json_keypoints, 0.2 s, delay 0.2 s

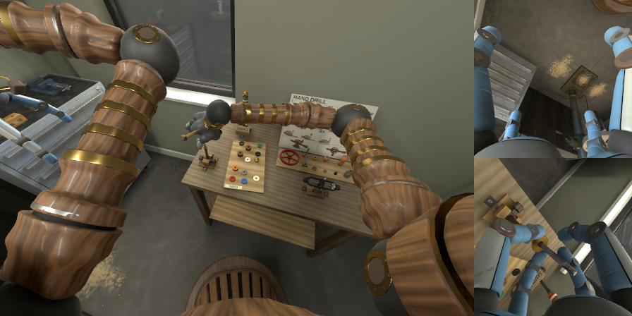R 705 99 209, 52 34 -78, 85 -29 44, 36, tips 0 -32 178, 24 0 175, 0 24 175, -31 2 178. L 490 532 427, 5 1 -100, -56 -83 -4, 195, tips 0 110 179, 110 0 179, 0 -110 179, -110 0 179. Camera 113 -7 762, 61 -7 -79, -10 -99 0
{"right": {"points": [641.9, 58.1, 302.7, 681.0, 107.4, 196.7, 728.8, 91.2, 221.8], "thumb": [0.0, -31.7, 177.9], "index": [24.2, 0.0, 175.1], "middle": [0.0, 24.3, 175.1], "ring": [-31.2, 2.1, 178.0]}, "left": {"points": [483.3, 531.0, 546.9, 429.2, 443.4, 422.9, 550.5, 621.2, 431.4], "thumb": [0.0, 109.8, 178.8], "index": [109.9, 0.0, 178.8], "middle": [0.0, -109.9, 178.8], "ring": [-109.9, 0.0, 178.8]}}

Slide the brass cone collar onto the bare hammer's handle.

{"right": {"points": [641.5, 57.6, 250.6, 686.7, 104.7, 147.9, 722.2, 92.7, 166.4], "thumb": [0.0, -26.9, 176.0], "index": [23.9, 0.0, 174.9], "middle": [0.0, 23.9, 175.0], "ring": [-24.7, -3.3, 175.5]}, "left": {"points": [482.9, 531.0, 546.8, 428.9, 443.4, 422.6, 550.1, 621.2, 431.3]}}
